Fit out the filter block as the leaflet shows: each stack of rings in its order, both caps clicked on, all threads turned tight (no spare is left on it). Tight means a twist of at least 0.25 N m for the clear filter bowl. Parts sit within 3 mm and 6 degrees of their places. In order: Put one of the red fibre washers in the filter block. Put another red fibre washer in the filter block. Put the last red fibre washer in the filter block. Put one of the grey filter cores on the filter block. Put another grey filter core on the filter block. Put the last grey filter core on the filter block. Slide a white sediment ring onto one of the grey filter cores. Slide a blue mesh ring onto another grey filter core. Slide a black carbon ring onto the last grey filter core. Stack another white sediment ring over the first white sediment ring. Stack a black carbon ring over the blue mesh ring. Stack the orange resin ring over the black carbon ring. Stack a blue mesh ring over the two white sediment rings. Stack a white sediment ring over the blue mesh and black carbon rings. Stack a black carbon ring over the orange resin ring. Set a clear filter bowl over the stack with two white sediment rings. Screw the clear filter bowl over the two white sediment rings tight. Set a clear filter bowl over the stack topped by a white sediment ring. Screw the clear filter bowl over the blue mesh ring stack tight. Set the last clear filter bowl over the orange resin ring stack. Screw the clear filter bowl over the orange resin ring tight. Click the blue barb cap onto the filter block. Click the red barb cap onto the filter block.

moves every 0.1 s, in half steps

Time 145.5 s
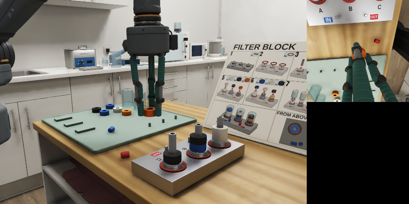C514 R502542407500600500486500401033e445456416

R530474399
R531474397
R532476399
R528482405
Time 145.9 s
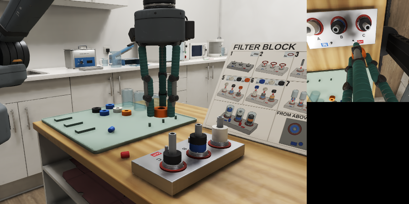C514 R508536384500600500486500401033e454456405

R525494414
R517516442
R510532473e511526483
R503524494e500520498
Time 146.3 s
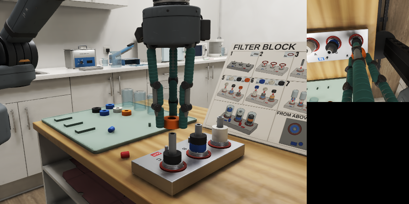C514 R512539371500600501486501401033e460460397

Re498502502
hold
hold
hold
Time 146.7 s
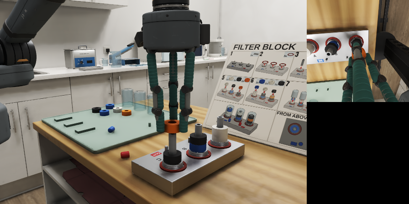C514 R512539371500600500486500401033e460460397

R500504502
R500508502
R500510500
R500510500
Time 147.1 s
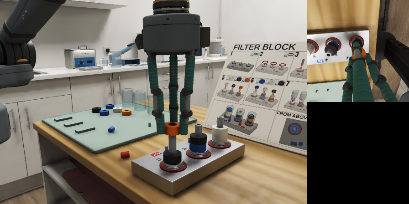C514 R512541371500600500486500401033e460461397

R500510500
R500508500
hold
hold
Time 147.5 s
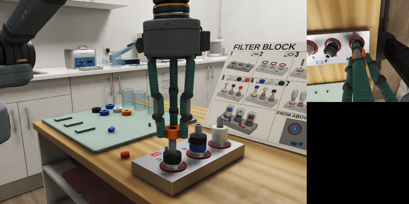C514 R512542371500600500486500401033e460461397

hold
R500528500
R500552500
R500544500
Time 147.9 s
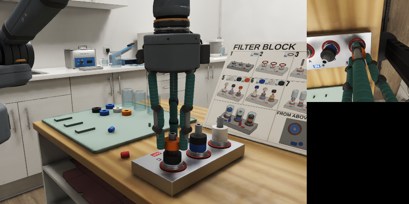C514 R512550371500600500486500401033e461464397

R500522500498500500515
R500508500
hold
hold
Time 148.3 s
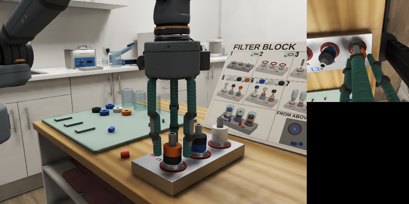C514 R512551371500600500486499401048e461465397

hold
hold
R500470500
R496440504
R484434529
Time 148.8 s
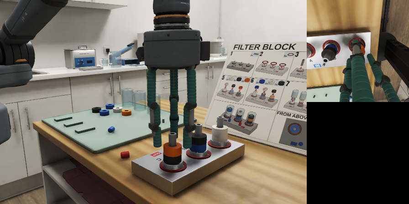C514 R512545372500600499486499401048e460462398

R471446559502500500503
R459468584500500500503e444476551
R454492596
R450506599
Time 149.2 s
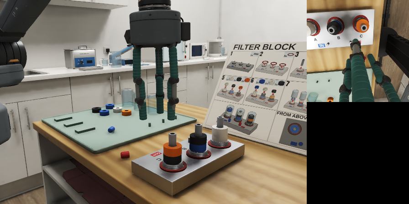C514 R504538388501600499486500401052e449456408

R452510596
R452510596
R452508598
R452510598
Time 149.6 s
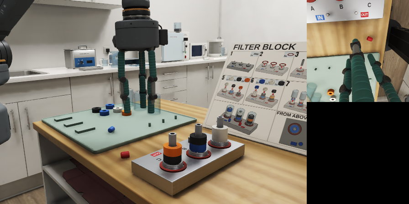C514 R493540409500600499486499401052e437452418

R452510598
R452510598
R452510598
R452510598502500500500e459502534
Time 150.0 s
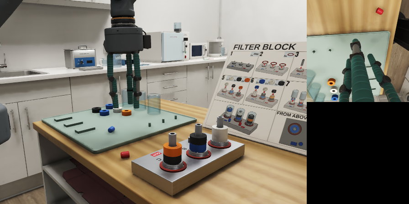C514 R483542431500600499486499401051e427450427

R452510598e461504533
R450510597e469502537
R452510598e473508538
R452510598
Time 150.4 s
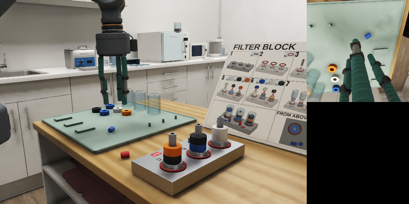C514 R472544452500600499486499401051e419451435

R450510597
R450510597
R452512598
R454514596
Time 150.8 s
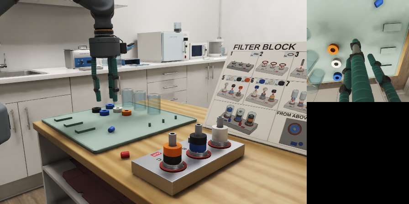C514 R462547474501600499486499401051e415453445

R457520588
R469532563
R483542536
R495530512504500502500
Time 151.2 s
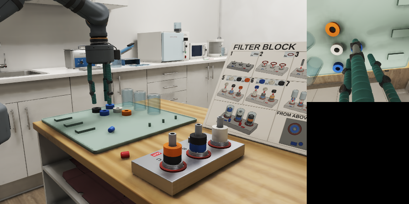C514 R455553488500600498486498401051e413458453

hold
hold
hold
R500520500
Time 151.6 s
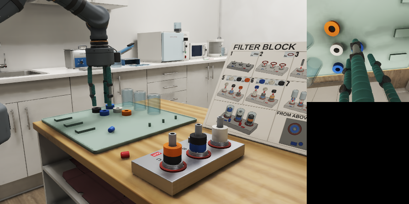C514 R454555488500600500486500401052e413458453

R502536500
R502534500
R502524500e500516500
R500518500
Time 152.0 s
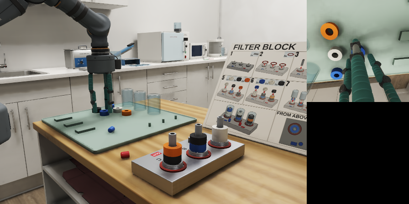C514 R455561488500600500486500401051e415462454

R500516500
R500510500
hold
hold
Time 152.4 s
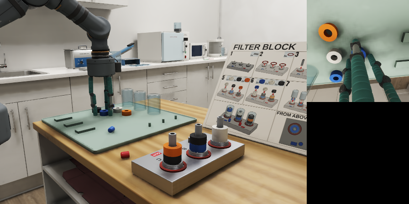C514 R455564488500600500486500401051e415463454

R500500500500500500478
hold
hold
hold
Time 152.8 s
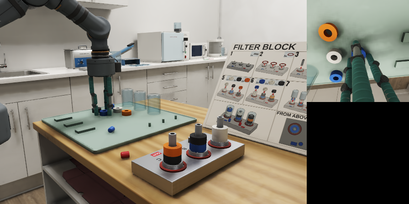C514 R455564488500600500486500401039e415463454

hold
hold
hold
hold
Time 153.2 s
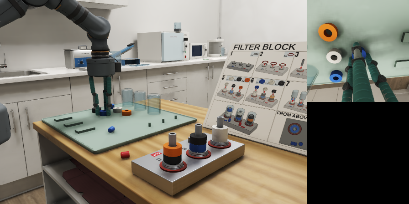C514 R455564488500600500486500401033e415463454

R507476491
R518454480
R539452459
R557466441
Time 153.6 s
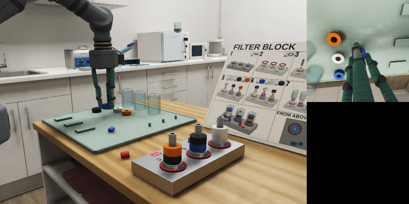C514 R461555482500600500486500401033e416459450

R570476430
R572480428498500500500
R570480426
R572478426e542498470
